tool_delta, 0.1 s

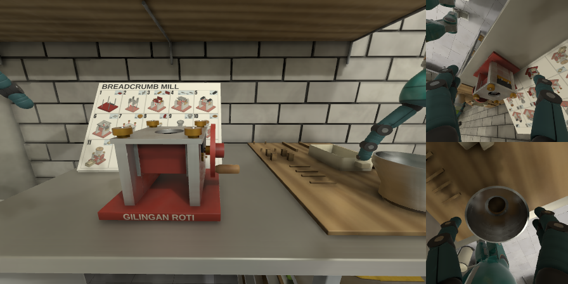R 360 87 231, 0 100 -1, 92 -1 -40, 126, tips 0 -73 145, 12 72 147, -12 72 147. L -253 -11 166, 34 91 24, -57 0 82, 126, tips 0 75 146, 12 -74 146, -12 -74 147. Base. Head -20 14. Camera 185, 0 24 97, 100 0 0

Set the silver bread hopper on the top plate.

R500500507500500500500i500500500m500500500 L500500500500500500500t500500500i500500500m500500500 B500500500
